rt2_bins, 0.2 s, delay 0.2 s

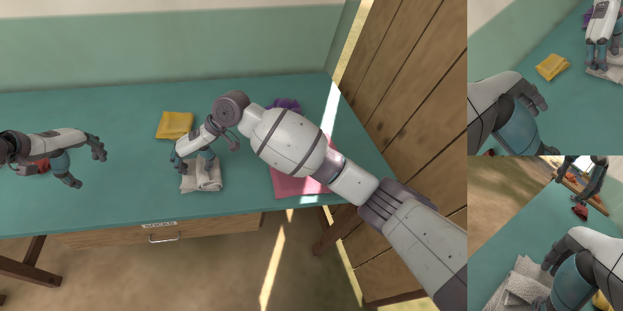R 622 72 846, 0 2 -100, 1 100 2, 52, tips 22 21 153, 30 93 155, 6 93 155. L 576 346 944, 0 0 -100, -92 39 0, 71, tips 21 -13 153, 30 -104 155, 6 -104 155. Base. Head -6 52. Camera 183 -8 1451, 62 -6 -78, -10 -99 0

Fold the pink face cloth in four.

0 129 132 128 128 128 128 145 129 129 128 128 128 128 128 128 128 128 128 128 128 128 128 103 128 128 128 128 128 128 128 128 128 128 128 128 128 128
